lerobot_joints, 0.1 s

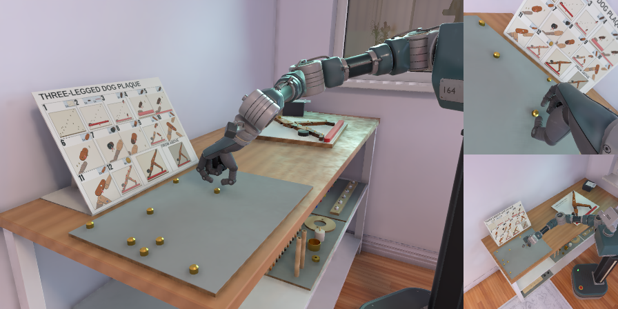R joints 75 23 -85 63 42 -85 95, 705 -165 30, -1 0 -100, 63 -78 -1, 12, tips 17 28 107, 18 66 108, 6 43 74, -10 40 66, -21 39 60. Torso joints 650. Base. Camera 994 590 368, -38 -87 -31, -92 40 0
{"j1.pos": 75.3, "j2.pos": 23.0, "j3.pos": -85.0, "j4.pos": 62.7, "j5.pos": 41.7, "j6.pos": -85.4, "j7.pos": 94.8, "grip.pos": 12, "thumb_x.pos": 17.2, "thumb_y.pos": 28.0, "thumb_z.pos": 106.8, "index_x.pos": 17.5, "index_y.pos": 65.8, "index_z.pos": 108.0, "middle_x.pos": 6.4, "middle_y.pos": 43.2, "middle_z.pos": 74.0, "ring_x.pos": -10.2, "ring_y.pos": 39.9, "ring_z.pos": 66.1, "little_x.pos": -21.1, "little_y.pos": 39.4, "little_z.pos": 59.7, "t1.pos": 649.6, "forward.pos": 0.0, "left.pos": 0.0, "turn_left.pos": 0.0}

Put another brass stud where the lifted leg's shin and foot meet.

{"j1.pos": 74.8, "j2.pos": 22.8, "j3.pos": -85.1, "j4.pos": 62.0, "j5.pos": 41.3, "j6.pos": -84.7, "j7.pos": 94.8, "grip.pos": 12, "thumb_x.pos": 17.2, "thumb_y.pos": 27.3, "thumb_z.pos": 106.3, "index_x.pos": 17.6, "index_y.pos": 65.5, "index_z.pos": 107.9, "middle_x.pos": 6.3, "middle_y.pos": 43.2, "middle_z.pos": 74.1, "ring_x.pos": -10.2, "ring_y.pos": 39.9, "ring_z.pos": 65.9, "little_x.pos": -20.9, "little_y.pos": 39.6, "little_z.pos": 59.6, "t1.pos": 649.5, "forward.pos": 0.0, "left.pos": 0.0, "turn_left.pos": 0.0}
